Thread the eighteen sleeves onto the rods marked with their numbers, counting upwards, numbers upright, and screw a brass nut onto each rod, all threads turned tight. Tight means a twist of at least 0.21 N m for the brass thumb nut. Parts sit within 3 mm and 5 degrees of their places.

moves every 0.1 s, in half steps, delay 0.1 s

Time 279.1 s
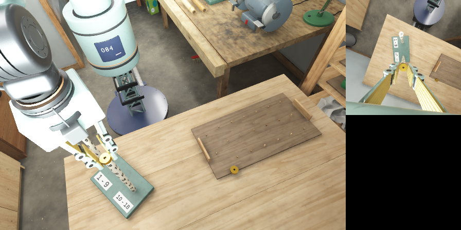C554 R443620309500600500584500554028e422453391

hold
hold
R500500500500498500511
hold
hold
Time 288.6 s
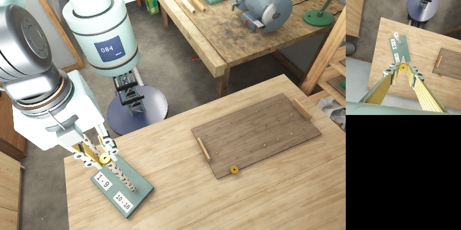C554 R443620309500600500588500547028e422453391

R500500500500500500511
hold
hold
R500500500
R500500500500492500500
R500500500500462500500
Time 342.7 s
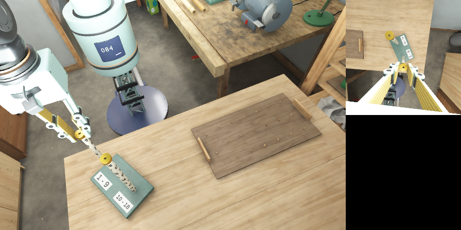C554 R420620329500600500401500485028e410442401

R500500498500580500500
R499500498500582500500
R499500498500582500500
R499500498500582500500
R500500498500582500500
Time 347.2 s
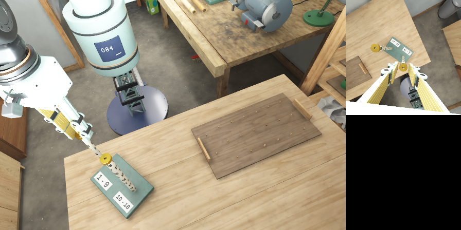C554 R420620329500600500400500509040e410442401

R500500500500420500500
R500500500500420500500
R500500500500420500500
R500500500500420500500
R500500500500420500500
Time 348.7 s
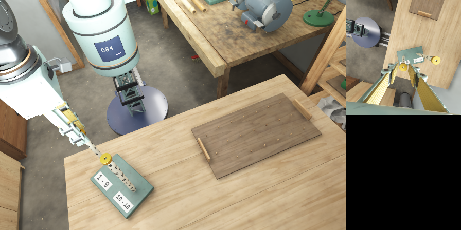C554 R420620329500600500560500420040e410442401

R500500500500420500500
R500500500500444500500
R500500500500478500500
hold
hold
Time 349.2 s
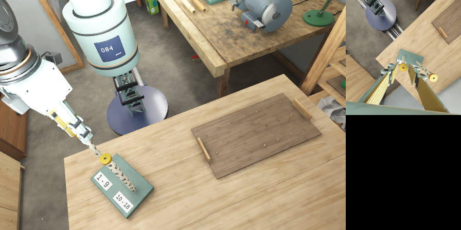C554 R421620329500600500587500451040e410442401

R500500500500500498460
hold
hold
hold
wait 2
R500500500500512500500
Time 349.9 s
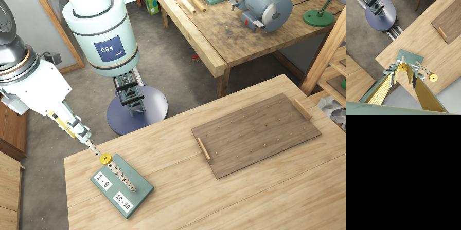C554 R420620329500600500587500451028e410442401

R500500500500542500500
R500500500500568500500
R500500500500578500500
R500500500500580500500
R500500500500580500500
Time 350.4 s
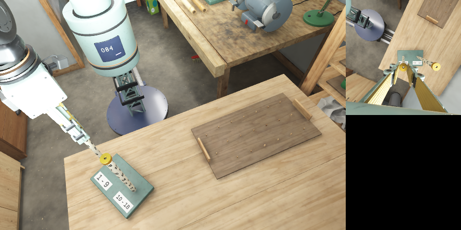C554 R420620329501600500558500418028e410442401

R500500500500580500500
R500500500500580500500
R500500500500580500500
R500500500500580500500
R500500500502580500500
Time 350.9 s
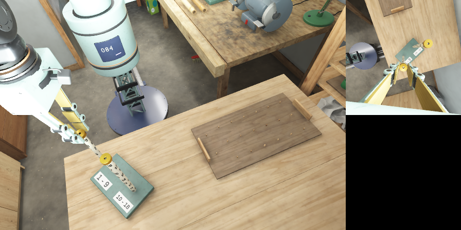C554 R420620329500600500485500401028e410442401

R500500498502580500500
R500500498500580500500
R500500500500582500500
R500500500500582498500
R500500500500580500500
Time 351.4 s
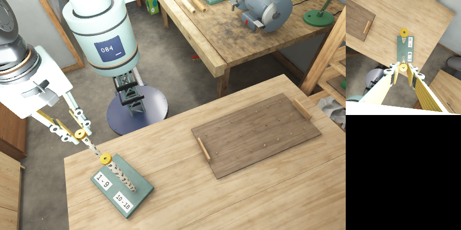C554 R420620329500600500416500446028e410442401

R499500498500580500500
R500500498500580500500
R500500498500580500500
R500500500500580500500
R498500500500580500500
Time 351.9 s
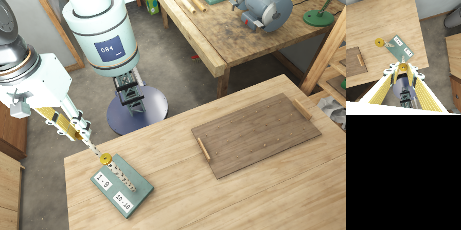C554 R421620329500600500401500512028e410442401

R498500500500580500500
R498500500500580500500
R500500500500580500500
R500500500500580500500
R498500500500580500500
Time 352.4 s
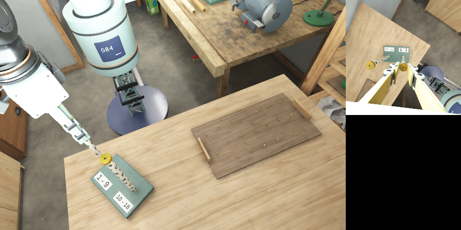C554 R421620329500600500443500582028e410442401

R498500500500580500500
R498500500500580500500
R498500500500580500500
R498500500500580500500
R498500500500580500500
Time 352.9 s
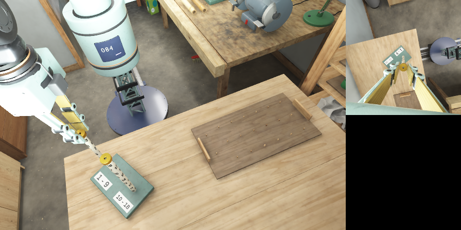C554 R421620329500600500516500599028e410442401

R498500500500582500500
R498500500500580500500
R500500500500580500500
R500500500500580500500
R498500500500570500500
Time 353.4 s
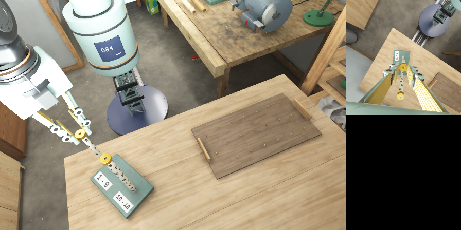C554 R421620329500600500575500566028e410442401

R498500500500540500500
hold
hold
R500500500500498500512
hold
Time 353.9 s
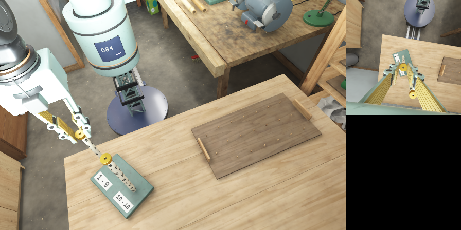C554 R421620329500600500593500538028e410442401

hold
hold
hold
R500500500500476500500
R500500500500444500500
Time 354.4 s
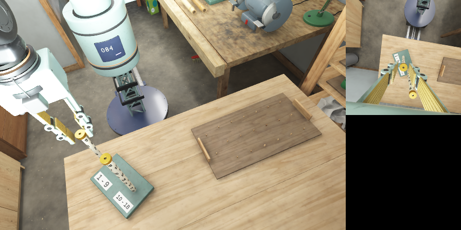C554 R420620329500600500590500545040e410442401

R500500500500424500500
R500500500500420500500
R500500500500420500500
R500500500500420500500
R500500500500420500500
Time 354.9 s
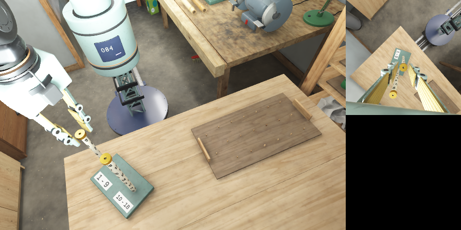C554 R420620329500600500536500593040e410442401

R500500500500420500500
R500500500500420500500
R500500500500420500500
R500500500500422500500
R500500500500422500500
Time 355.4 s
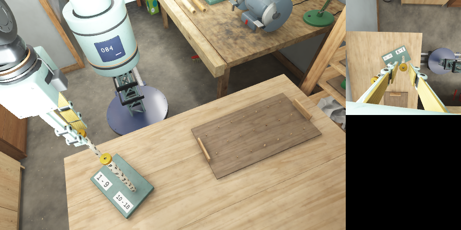C554 R420620329500600500461500592040e410442401

R500500500500420500500
R500500500500420500500
R500500500500420500500
R500500500500420500500
R500500500500422500500
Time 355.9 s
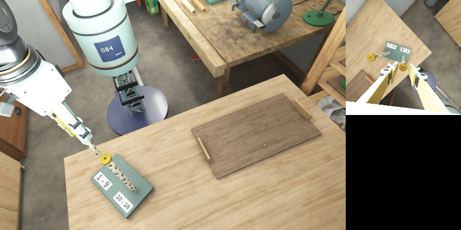C554 R420620329500600500411500546040e410442401

R500500500500422500500
R500500500500420500500
R500500500500420500500
R500500500500422500500
R500500500500422500500
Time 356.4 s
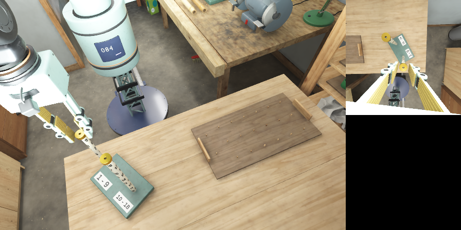C554 R420620329500600500406500466040e410442401

R500500500500420500500
R500500500500420500500
R500500500500420500500
R500500500500420500500
R500500500500422500500
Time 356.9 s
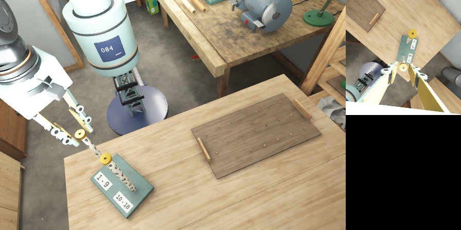C554 R420620329500600500449500414040e410442401

R500500500500422500500
R500500500500420500500
R500500500500420500500
R500500500500420500500
R500500500500438500500
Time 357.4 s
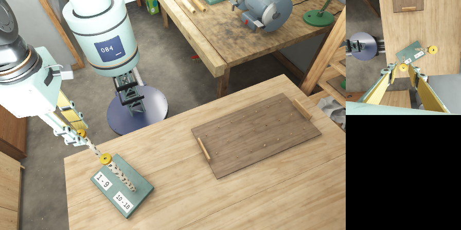C554 R420620329500600500530500405040e410442401

R500500500500472498500
hold
hold
hold
R500500500500500500460
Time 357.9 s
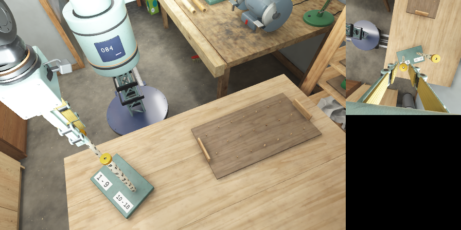C554 R421620329500600500542500409040e410443401

hold
hold
hold
hold
hold
R500500500500518502500
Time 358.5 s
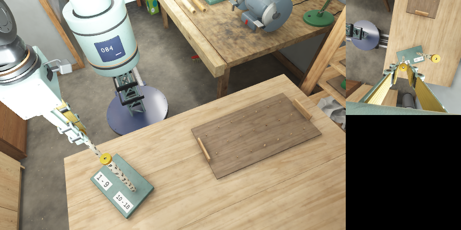C554 R421620329500600500542500409028e410443401

R500500500500550502500
R500500500500572500500
R498500500500580498500
R498500500500582498500
R500500500500582500500
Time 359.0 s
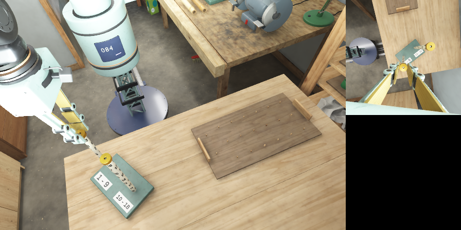C554 R420620329501600500487500401028e410442401

R500500500500582502500
R500500500500582500500
R500500500500580500500
R500500500500580500500
R500500500500580500500
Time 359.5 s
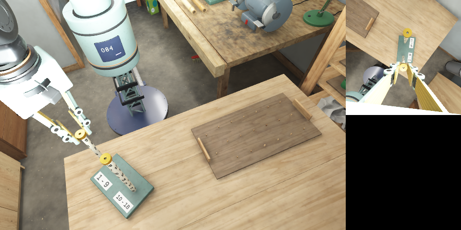C554 R420620329500600500427500432028e410442401

R498500500500580500500
R500500500500580500500
R500500500500580500500
R500500500500580500500
R498500500500580500500
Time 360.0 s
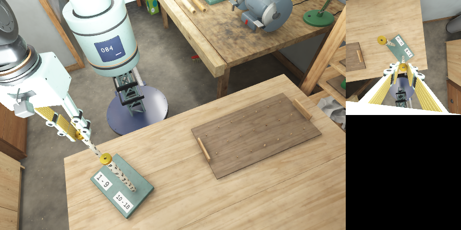C554 R421620329500600500400500509028e410442401

R498500500500580500500
R500500500500582500500
R500500500500582500500
R500500500500580500500
R498500500500578500500
